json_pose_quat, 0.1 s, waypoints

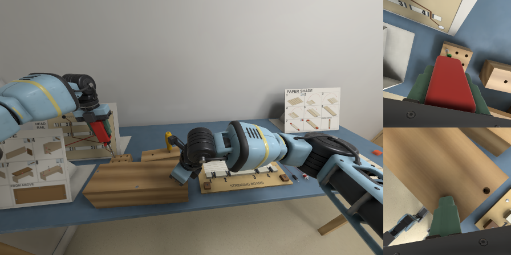R 441 10 133, 22 32 -92, 83 -56 1, 0. L 648 337 207, 0 1 -100, 12 -99 -1, 42. Base. Camera 157 -9 546, 82 -8 -57, -10 -99 0
{"right": {"position": [0.441, 0.010, 0.133], "rotation": [0.092, -0.865, -0.460, -0.178], "gripper": 0.000}, "left": {"position": [0.648, 0.337, 0.207], "rotation": [0.003, -0.998, -0.063, 0.001], "gripper": 0.042}, "base": [0.000, 0.000, 0.000]}

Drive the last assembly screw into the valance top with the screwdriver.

{"right": {"position": [0.440, 0.010, 0.117], "rotation": [0.087, -0.869, -0.456, -0.172]}, "left": {"position": [0.650, 0.337, 0.206], "rotation": [-0.001, -0.998, -0.063, -0.002], "gripper": 0.032}, "base": [-0.001, 0.000, 0.000]}
